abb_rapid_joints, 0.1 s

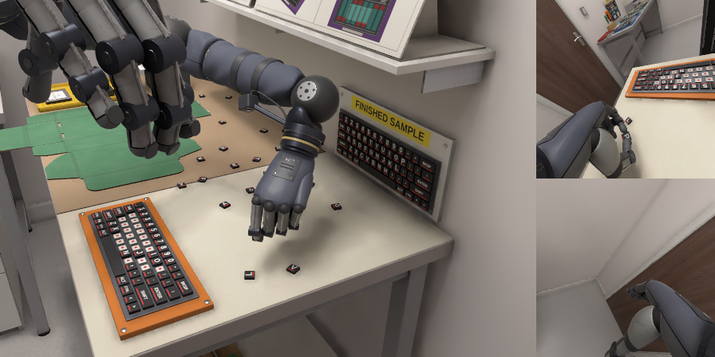R joints 110 13 -81 96 -106 97 -99, 517 35 387, 0 0 -100, 100 0 0, 96, tips 15 -12 123, 21 106 124, 4 106 125, -13 107 122, -28 104 102. L joints 15 67 -23 89 106 -80 -75, 408 390 42, -13 -3 -99, -18 98 0, 4, tips 18 -33 107, 19 -59 108, 6 -45 64, -10 -42 58, -22 -41 52. Torso joints 752. Base. Camera 747 -151 485, -46 75 -47, 85 52 0
T_ROB_R: MoveAbsJ [109.7,13.3,-80.6,96.2,-106.3,96.8,-99.5], vmax, fine, tool0;
T_ROB_R: g_MoveTo 96.0;
T_ROB_R: Set_thumb [14.9,-12.0,123.1];
T_ROB_R: Set_index [21.1,105.6,124.2];
T_ROB_R: Set_middle [3.9,106.3,125.3];
T_ROB_R: Set_ring [-12.5,106.7,121.6];
T_ROB_R: Set_little [-28.1,104.3,102.2];
T_ROB_L: MoveAbsJ [15.0,67.0,-22.9,89.4,105.8,-79.7,-74.6], vmax, fine, tool0;
T_ROB_L: g_MoveTo 4.1;
T_ROB_L: Set_thumb [17.9,-32.6,106.7];
T_ROB_L: Set_index [18.6,-58.8,108.0];
T_ROB_L: Set_middle [6.2,-44.6,64.3];
T_ROB_L: Set_ring [-9.6,-41.8,58.1];
T_ROB_L: Set_little [-21.6,-40.8,52.4];
Set_torso [751.8];
Set_base [0.0,0.0,0.0];

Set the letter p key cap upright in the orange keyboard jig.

T_ROB_L: MoveAbsJ [22.6,62.1,-28.9,90.6,101.2,-94.2,-87.3], vmax, fine, tool0;
T_ROB_L: g_MoveTo 0.4;
T_ROB_L: Set_thumb [17.7,-35.3,105.0];
T_ROB_L: Set_index [19.2,-54.9,105.7];
T_ROB_L: Set_middle [6.2,-44.2,64.6];
T_ROB_L: Set_ring [-9.7,-41.9,57.9];
T_ROB_L: Set_little [-21.2,-40.5,53.0];
